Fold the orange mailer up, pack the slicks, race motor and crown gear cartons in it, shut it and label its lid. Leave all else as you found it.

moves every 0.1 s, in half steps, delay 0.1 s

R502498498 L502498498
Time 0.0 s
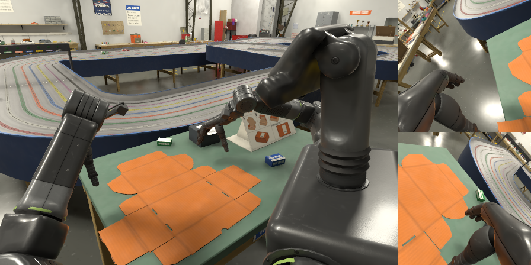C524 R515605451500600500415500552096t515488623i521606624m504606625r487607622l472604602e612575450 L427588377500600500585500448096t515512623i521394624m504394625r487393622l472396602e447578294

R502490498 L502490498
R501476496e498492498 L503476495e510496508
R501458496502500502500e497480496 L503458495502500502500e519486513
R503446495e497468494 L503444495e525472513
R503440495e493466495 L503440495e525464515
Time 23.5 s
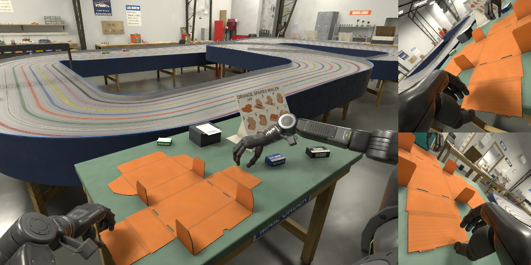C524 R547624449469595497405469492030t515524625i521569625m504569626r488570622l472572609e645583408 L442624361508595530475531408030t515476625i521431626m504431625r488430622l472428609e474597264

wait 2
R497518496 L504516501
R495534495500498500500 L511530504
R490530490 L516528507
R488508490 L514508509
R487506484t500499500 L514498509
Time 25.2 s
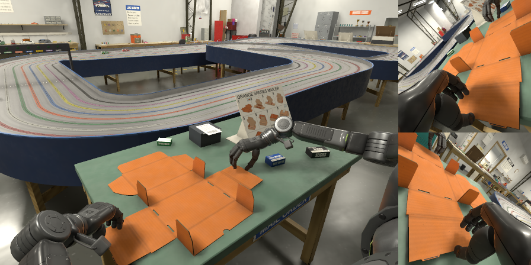C524 R543625446470595498405470491036t513518624i521569625m504569626r488570622l472572609e643584408 L446625365507595530475531408035t512481625i521431626m504431625r488430622l472428609e475598265

R492478489t508513499 L509478506t508487498
R485468485t508515498 L516468509t508486498
R480458479t508516498 L521458514t509485498
R475456474t509517497 L528456519t510483497
R472462473t509518497 L529462521t510483497
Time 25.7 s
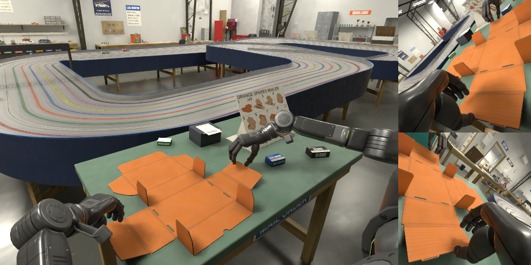C524 R541617445470595498405470491036t513519625i521569625m504569626r488570622l472572609e643581409 L448617366507595530475531408035t512481625i521431626m504431625r488430622l472428609e474596266

R477476478t510519497 L524478518t510483497
R485494487t509518497 Lt509485497
Rt508515497 L507504505
Lt505494499
Rt504508498 L503508504t503499500
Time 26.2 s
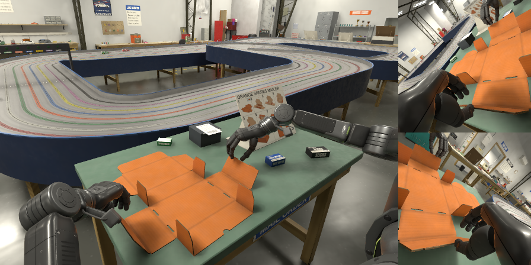C524 R539612442470595498405470491023t519532623i521569625m504569626r488570622l472572609e642580410 L451612368507595530475531408020t519465622i521431626m504431625r488430622l472428609e473596268

Rt502503499 Lt501502501
R489504496500496500500t497496502i500499500m500498500r500498500l500498500 L502502508498502500500t498506502i500502500m500502500r500502500l500502500
R473484499503486495500t495493503i500498500 L503480524494514503500t497507502
R458466502506476491500t494492503 L504462540489526506500t497506502
R450460504512472488500t495495501 L505458548488530512500t498503501
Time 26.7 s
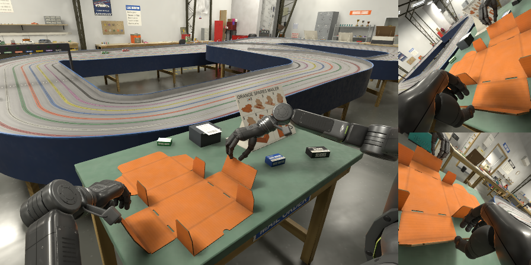C524 R535610442472596497405472485022t518531624i521568625m504567626r488568622l472571609e635579412 L452610371508596527469528409025t517472624i521432626m504433625r488432622l472429609e471592274

R451468499515472485500t498497500 L509466547489528518500t498502500
R448476494517472484500 L515476548490526520500
R444480493520472486500t500499500e415466512 L516482552490526522500t499500500
R442486493520472486500e414464509 L517486556490528520500
R442490493518474486500 L517490558490528520500
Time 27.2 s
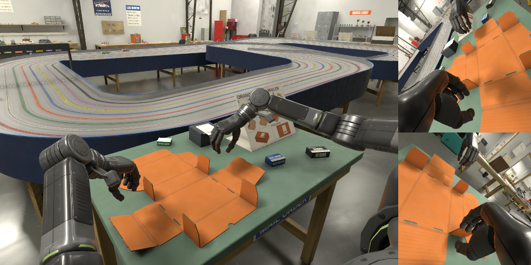C524 R522604442485599505410488459026t515527624i521567625m504567626r488568622l472570609e614571416 L454604384498599516444512418026t515474624i521433626m504433625r488432622l472430609e469581294

R441496491518474486500 L521496555490528520500
R443504489518474486500 L522504553492524520500
R442522485513482491500 L527522554494516513500
R446534482507490495500 L526534550498510509500
R465526488 L518524531
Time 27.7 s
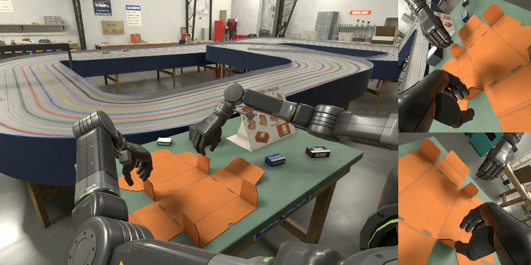C524 R506608439493599516420504440026t515526625i521567625m504567626r488568622l472570609e594567413 L459608400486599510428496431026t515474625i521433626m504433625r488432622l472430609e475573311

hold
hold
R503496495
hold
hold
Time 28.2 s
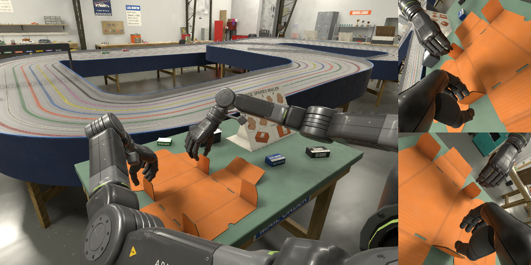C524 R504609439493598516420505440026t515526625i521567625m504567626r488568622l472570609e593567412 L460609401485598510428496431026t515474625i521433626m504433625r488432622l472430609e476573312

hold
hold
L504498497
hold
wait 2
R518498521t500505500i500496500m500496500r500496500l500496500 L516498519t500495500i500504500m500504500r500504500l500504500
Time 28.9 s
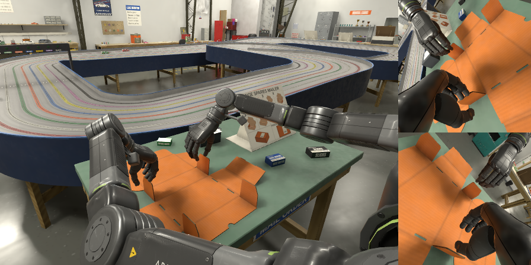C524 R504609439493598516420504440026t515526625i521567625m504567626r488568622l472570609e593567412 L460609401485598510428496431026t515474625i521433626m504433625r488432622l472430609e476574312

R532500539t500506500i500495500m500494500r500495500l500495500 L530500537t500494500i500506500m500505500r500505500l500505500
R530512537500502500500i500495500r500495500l500495500 L527512533t500494500i500506500m500505500r500505500l500505500
R514528518t500505500i500495500m500494500r500495500l500495500 L507528515t500495500i500506500m500505500r500505500l500505500
R501536506t500505500i500495500m500494500r500495500l500495500 L494538501t500495500i500506500m500505500r500505500l500505500
R496534503t500505500i500495500m500494500r500495500l500495500 L491536498t500495500i500506500m500505500r500505500l500505500
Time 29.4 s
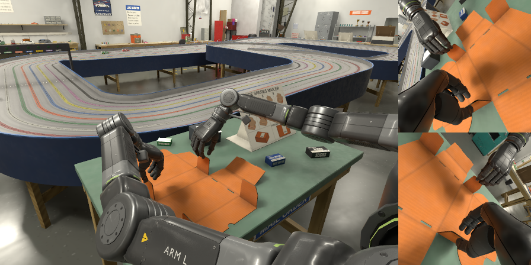C524 R509613446493598516420504441012t515533625i521560625m504560626r488561622l472564609e593568412 L463613407485598510428496431012t515467625i521440626m504440625r488439622l472436609e480573318

R498522500t500505500i500495500m500494500r500495500l500495500 L493520497t500495500i500506500m500505500r500505500l500505500
Rt500505500i500495500m500494500r500495500l500495500 L498506498t500495500i500506500m500505500r500505500l500505500
Rt500505500i500494500r500494500l500495500 Lt500494500m500505500r500505500l500505500
Rt500507497i500497498m500497498r500493500l501493500 Lt500493498i500505498m500502499r500507500l501506500
Rt502521491i499491495m500494496 Lt502479491i499512495m500504497r500506500l501506500
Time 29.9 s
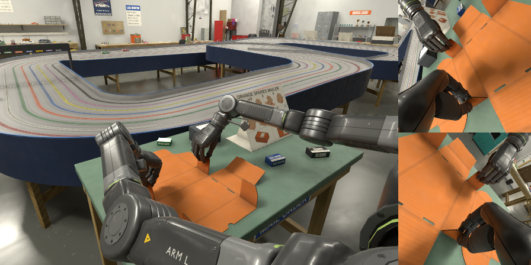C524 R508617446493598516420504441001t515537625i521553626m504553627r487554622l472556609e592569411 L462617407485598510428496431001t515462626i521447626m504446626r487446622l472444609e480573318

R499498496t505534482i499485492m501491494r501495498 L499498496t504466482i498518491m500507495r501505498
R489496486t505537479i499484492m501490494r501493497l500498500 L493498487t505462478i498519490m501508495r501507497
R479496476t505536480i498485493r501492496 L486498478i497520490m501509496r501508496l500502500
R472496469r501493496 L479498474t505463479r501507497
R472498469r502492496 L479498476r502508496
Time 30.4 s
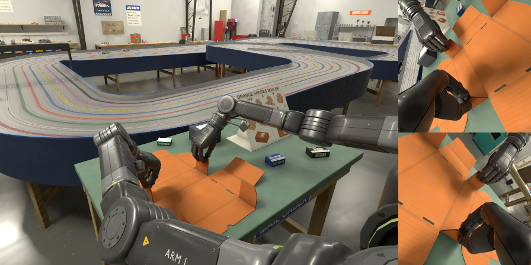C524 R506617443493598517420505440000t514540624i520551624m504553625r487553623l472551609e590569411 L460617405485598510427496431000t515460624i522448625m505447624r487447623l473450609e479574316

R481500477503500504500 L488500482502500502500t505463480
R495502487507500507500 L500502490507500505500
R510500490517502513500e554520514 L510502488515498513500e485536452
R517498482524502520500 L517500482522498520500
R520498476527502523500 L520498476527498523500
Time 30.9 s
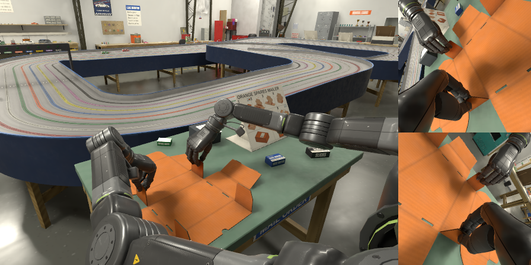C524 R503617439485595527420504441000t514540624i520552624m504553625r487554623l472550609e599573412 L459617401476595519428496431000t515460624i522449625m505447625r487447622l473451609e475581306

R520500476527500523500 L520500476529500523500
R517500480527500521500 L518502478527500521500
R517504480524500520500 L517504480524500520500
R515506481524500520500 L517506480524502520500
R517506480524500520500 L517506480524502518500
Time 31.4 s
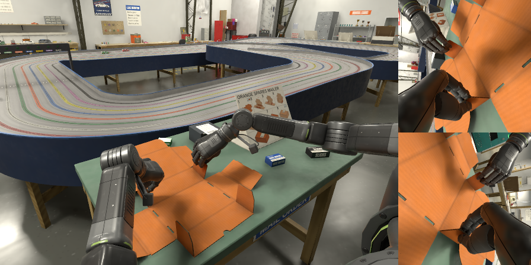C524 R507616435470584545419502441000t514540624i520552624m504553625r487554623l472550609e615580413 L462616398461584538428498430000t515460624i522449625m505447625r487447623l473451609e474592289

R517506480524498518500 L517508480522500518500
R517508482521498516500t506534481i499485493m501489494r501490495 L517510480520500519500
R517510480514496509500 L517512480511504514500t506463480m500508496
R517514480508496500500 L518514478502506508500
R519516480503494493500 L518518478494506503500
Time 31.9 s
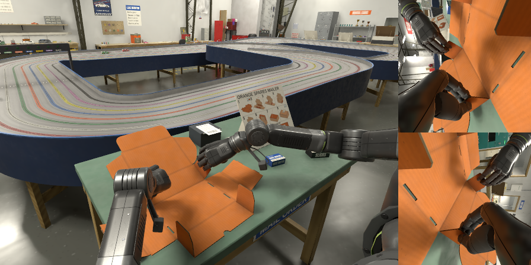C524 R510616431458570557421503439000t515540624i522552624m505552625r487552622l472550609e625584411 L466616393450570551426497432000t515460624i522448626m504448625r488448622l473451609e475597279

R518520478500494492500 L518520478492506502500
R519524480496496491500 L516524479489504498500
R517528482494500491500 L515528481489502496500
R515530485492500491500 L513530483491500494500
R514532487492500491500t508535481m499491496r502494497 L511532484490500492500t508463479i497522489m501506497r501505497
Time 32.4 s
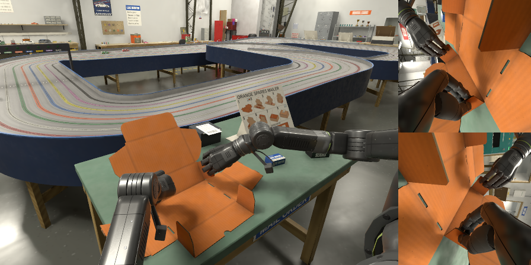C524 R513619426459572556423506436000t514540624i522552625m505552624r487551621l472550609e627584411 L470619389452572550424494435000t514460624i522448626m504448624r488449621l473451609e475597277

R513534491490502492500 L509534486490500492500
R511534494490502492500 L506534491488500492500
R509536496490502492500 L504536491488500492500t509464480r500504498l501502499
R508534498492502491500i497483492m501492497r501495498l501498499 L503534493
R505528503493502493500 L499528496493498495500
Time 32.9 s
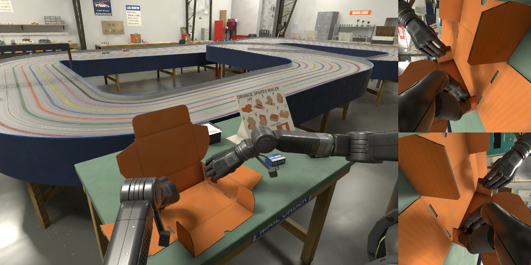C524 R516624422462577552423506436000t514541624i522553625m503552624r488551621l472550609e628585410 L473624386455577546424494436000t514459624i520447626m505448624r487449620l473451609e476598275

R501520506
hold
hold
hold
R502518508i497481491m502491496r500496498l499500500 L498506498498500498500t504480492i499512495m500503499r501501500l500501500
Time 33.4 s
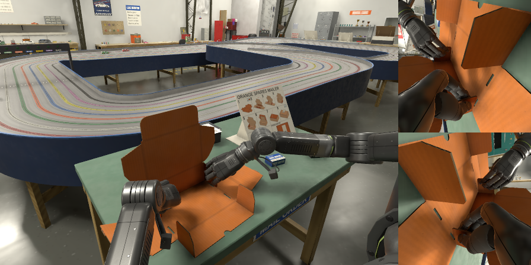C524 R516624422463577551424506436000t515541624i522553625m503552625r488551621l473550609e628585410 L473624386455577545424494436000t515459624i520447626m505448624r487449620l473451609e476598275

R502520510 L502498498500500500500t499500500i500501500m500501500r500501500l500500501
L502496498t500501500i500499500m500499500r500499500l500499500
L502488498t500501500i500499500m500498500r500498500l501499499
R503514506 L509456486t500500499i500497499m500497499r500497500
L519424474500498498500t500501499i500497500m500497500r500497500l500498500
